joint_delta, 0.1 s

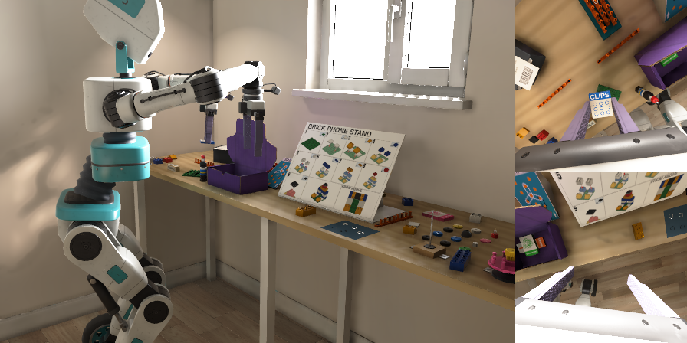R joints 109 43 -94 97 -75 97 -125, 466 -208 199, 0 0 -100, 0 -100 0, 128. L joints 110 65 -103 104 104 -97 33, 413 340 150, -10 -1 -99, -9 -100 2, 49. Torso joints 276. Base. Camera 28 -1780 480, 27 94 -21, 96 -28 1

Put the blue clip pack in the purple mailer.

R500501500500500499500500 L522440488532526526630497 B500500500
